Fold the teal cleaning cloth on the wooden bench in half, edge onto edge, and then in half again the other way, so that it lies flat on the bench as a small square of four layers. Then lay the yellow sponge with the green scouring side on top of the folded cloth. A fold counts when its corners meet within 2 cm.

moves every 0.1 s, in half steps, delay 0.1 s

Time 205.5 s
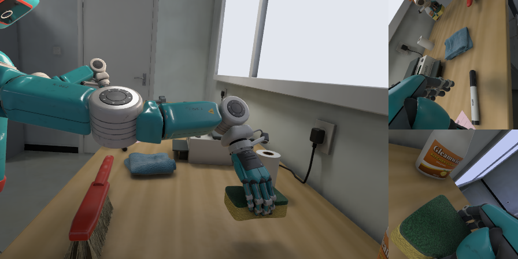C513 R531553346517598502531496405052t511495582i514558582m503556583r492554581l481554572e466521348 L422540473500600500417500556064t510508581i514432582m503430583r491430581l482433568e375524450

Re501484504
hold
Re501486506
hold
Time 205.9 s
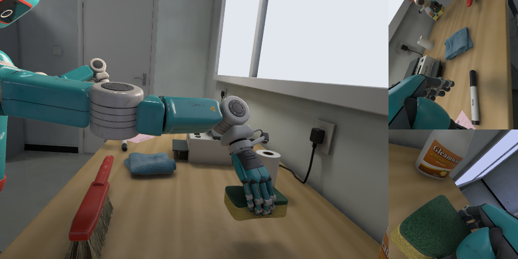C513 R531553346517598502531496405052t511495582i514558582m503556583r492554581l481554572e466518347 L422540473500600500417500556064t510508581i514432582m503430583r491430581l482433568e375524450

Re500486508
hold
Re502488511
hold
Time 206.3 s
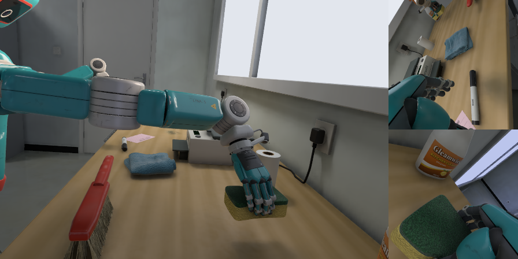C513 R530553346517598502531497405052t511495582i514558582m503556583r492554581l481554572e466515347 L422540473500600500417500556064t510508581i514432582m503430583r491430581l482433568e375524450

hold
hold
R482496509500492500500
R471494525500484500500
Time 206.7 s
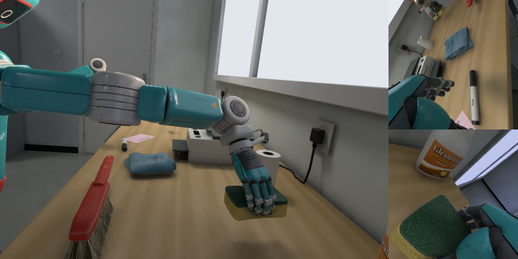C513 R530553346517598502532496405052t511495582i514558582m503556583r492554581l481554572e466514348 L422540473500600500417500556064t510508581i514432582m503430583r491430581l482433568e375524450

R458490541500474500500
R450486552500468500500
R447486557500464500500
R446488561500462500500
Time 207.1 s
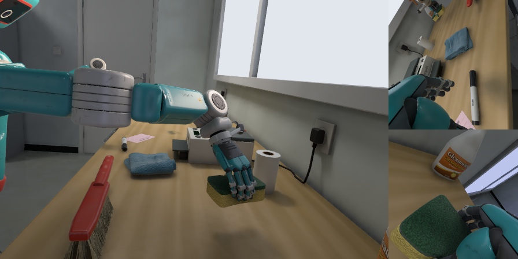C513 R522551356517598506550496414052t511495582i514558582m503556583r492554581l481554572e464512337 L422540473500600500417500556064t510508581i514432582m503430583r491430581l482433568e375524450

R446488561500462500500
R446486561500462500500
R446488561500462500500
R448490561500462500500
